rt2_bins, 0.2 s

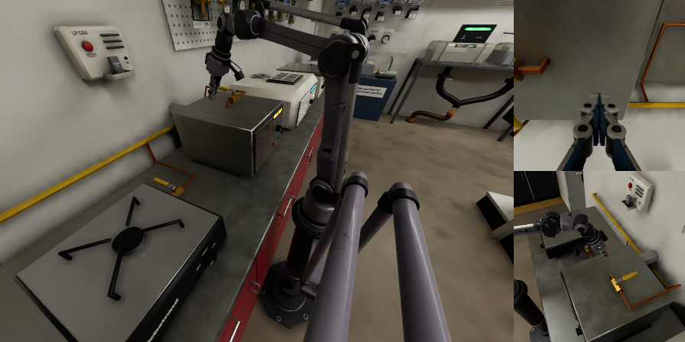R 509 -170 317, 42 1 -91, 0 100 1, 0. Camera 37 404 535, 33 -68 -65, -90 -43 0

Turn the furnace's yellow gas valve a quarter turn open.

0 125 103 128 128 128 128 255
